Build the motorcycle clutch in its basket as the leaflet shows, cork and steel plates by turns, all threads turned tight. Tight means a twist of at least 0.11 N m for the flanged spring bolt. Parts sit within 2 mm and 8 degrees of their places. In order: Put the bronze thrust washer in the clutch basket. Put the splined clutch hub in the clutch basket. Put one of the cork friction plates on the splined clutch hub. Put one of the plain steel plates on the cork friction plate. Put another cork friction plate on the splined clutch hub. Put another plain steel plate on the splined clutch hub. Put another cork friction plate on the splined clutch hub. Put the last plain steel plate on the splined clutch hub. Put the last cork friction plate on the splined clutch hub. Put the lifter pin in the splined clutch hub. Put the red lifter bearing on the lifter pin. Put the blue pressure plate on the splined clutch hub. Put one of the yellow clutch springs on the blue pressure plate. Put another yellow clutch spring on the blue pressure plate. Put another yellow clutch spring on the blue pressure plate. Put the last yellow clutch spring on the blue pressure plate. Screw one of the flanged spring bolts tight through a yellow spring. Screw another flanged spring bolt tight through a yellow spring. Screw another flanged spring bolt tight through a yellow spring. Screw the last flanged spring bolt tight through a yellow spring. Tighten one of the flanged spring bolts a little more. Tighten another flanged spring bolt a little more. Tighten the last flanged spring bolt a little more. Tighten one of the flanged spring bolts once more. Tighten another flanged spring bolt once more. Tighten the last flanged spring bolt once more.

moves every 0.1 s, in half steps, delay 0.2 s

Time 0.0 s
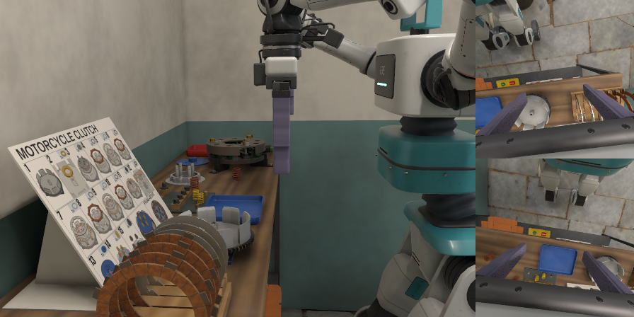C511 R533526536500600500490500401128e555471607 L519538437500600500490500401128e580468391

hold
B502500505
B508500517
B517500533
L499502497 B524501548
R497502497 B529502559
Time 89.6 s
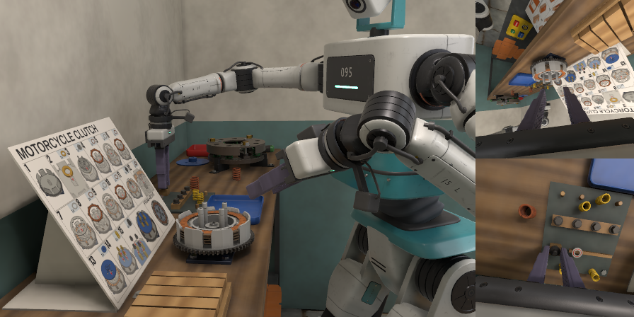C511 R445583573499600500489500401025e508506614 L511548433446550568422500438040e609556393

hold
R500482500
R500462500
R501442498
R505430489
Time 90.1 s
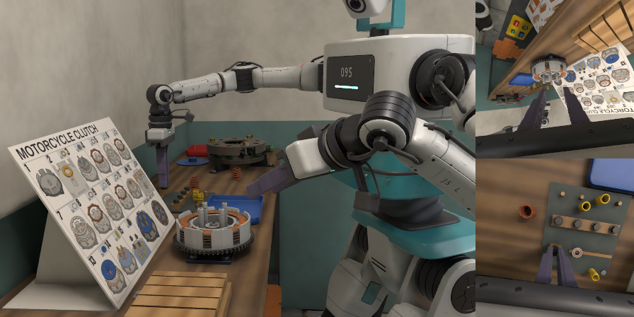C511 R445583573499600500489500401010e508505614 L511548433446550568422500438040e609556393

R517434459
R529448430
R539460406
R546470394e475480461
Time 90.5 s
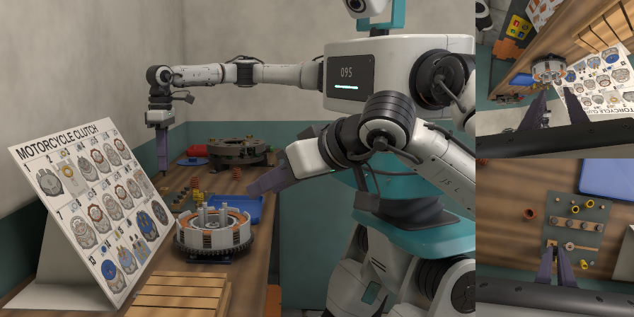C511 R447568569499600500489499401010e508501614 L511548433446550568422500438040e609556393

R548478390e470480451
R546482387
R546484387
R548486388
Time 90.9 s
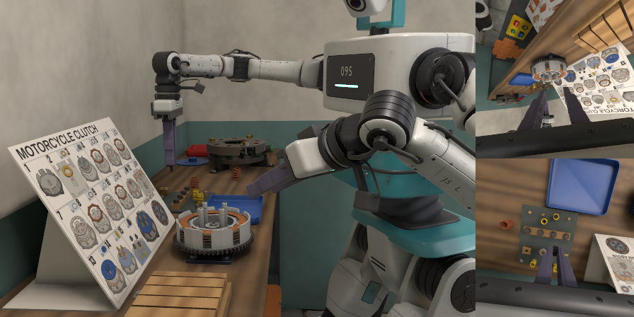C511 R456561546499600500489500401010e502497605 L511548433446550568422500438040e609556393

R548488388
R546488387500502500500
R546488389e481482410
R546490387
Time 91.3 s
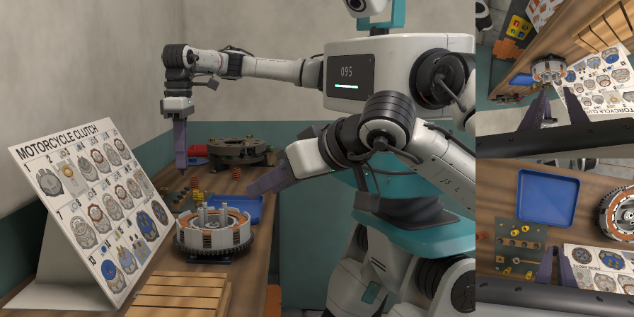C511 R467557521499600500489500401010e496495590 L511548433446550568422500438040e609556393

R546494387
R546498387
R545504391
R544512399
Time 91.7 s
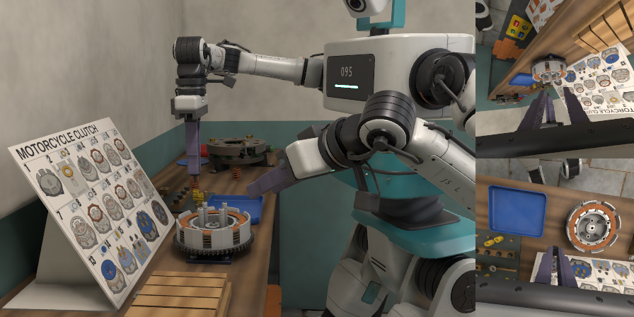C511 R477555495499600501488501401010e492492568 L511548433446550568422500438040e609556393

R534528423
R520540452
R507538477497500501500
R500530494
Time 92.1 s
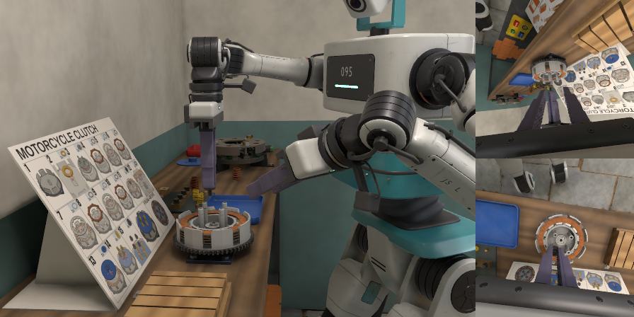C511 R486559474499600501488501401010e494493548 L511548433446550568422500438040e609556393

R499516502
R499504502
hold
hold
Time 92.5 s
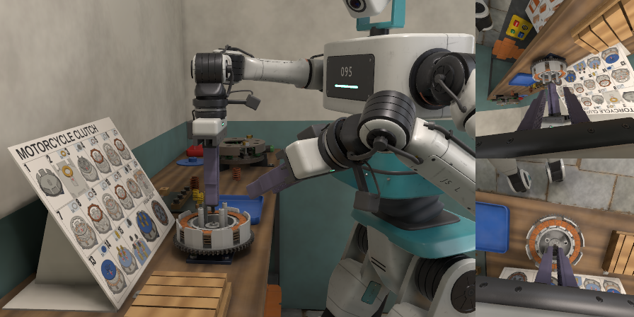C511 R487565471499600500488500401010e494496546 L511548433446550568422500438040e609556393

R500510500
R501520498
R501524498
R500522500
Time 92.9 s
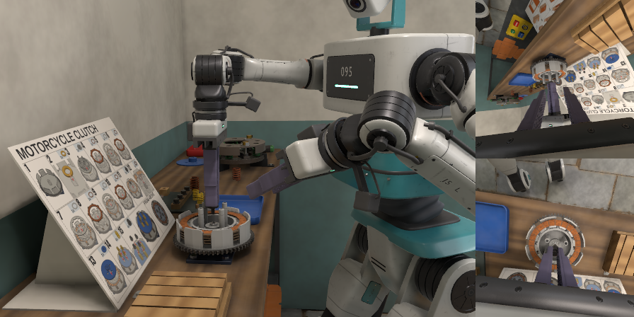C511 R487567471499600500488500401010e494497546 L511548433446550568422500438040e609556393

R499518502
R500512500
R500506500
hold
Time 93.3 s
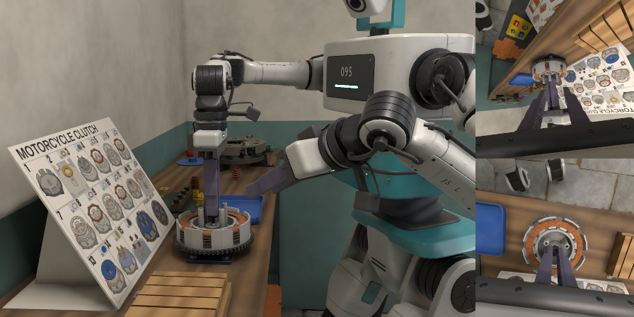C511 R487571471499600500488500401010e494499546 L511548433446550568422500438040e609556393

hold
R500506500
R500512500
R500514500
R500512500500498500510
